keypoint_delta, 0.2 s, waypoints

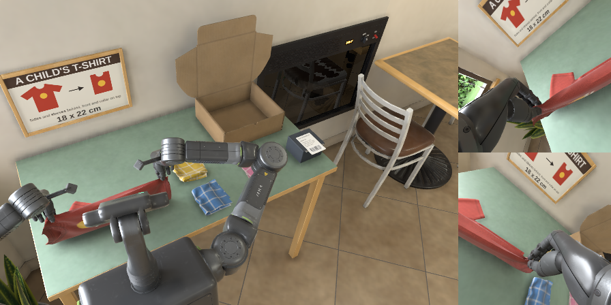R -192 967 838, 2 100 -3, -50 4 87, 0, tips 15 38 125, 21 51 126, 4 50 125, -13 47 122, -28 49 110. L -506 967 658, 2 100 -3, 50 -4 -87, 0, tips 15 -39 125, 22 -52 126, 4 -52 125, -13 -47 122, -27 -49 110. Base. Camera 1157, 3 71 70, 100 -4 0

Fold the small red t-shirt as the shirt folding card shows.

R498500502502500499502500499t502519493i499490496m500495498r500500500l500500500 L499500503500500497500500497t502478491i498513495m500505498r500500500l500500500 B500501500
